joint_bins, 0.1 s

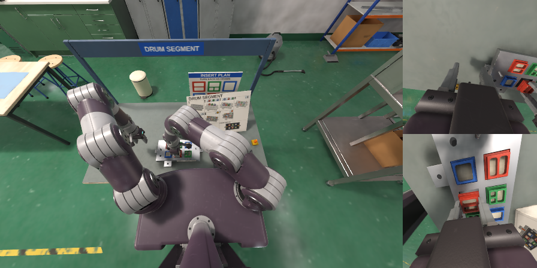R joints -51 59 20 79 1 22 -40, 329 148 64, -1 0 -100, 100 1 -1, 40. L joints 29 44 29 91 0 17 -29, 396 379 108, 0 0 -100, 0 -100 0, 50. Torso joints 889. Base. Camera 8 2 887, 48 -1 -87, -2 -100 0

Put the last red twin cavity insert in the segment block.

127 129 129 128 124 126 134 80 128 128 128 128 128 128 128 136 128 128 128 128
